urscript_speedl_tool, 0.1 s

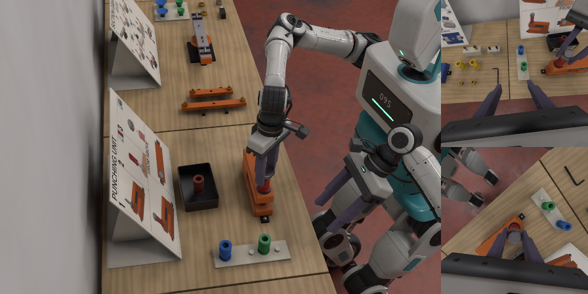R 134 1004 944, 0 100 0, -63 0 -77, 39. L 267 953 772, -52 85 -11, -21 0 98, 71. Base. Camera 1146, 1 69 72, 100 -1 0

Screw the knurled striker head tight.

speedl(in_tool([0.000, 0.000, 0.000, 0.00, 0.01, 1.14]), a=5) # right
rq_move(148) # right
speedl(in_tool([0.000, 0.000, 0.000, 0.00, 0.00, 0.00]), a=5) # left
rq_move(113) # left
set_base([0.000, 0.000, 0.00])
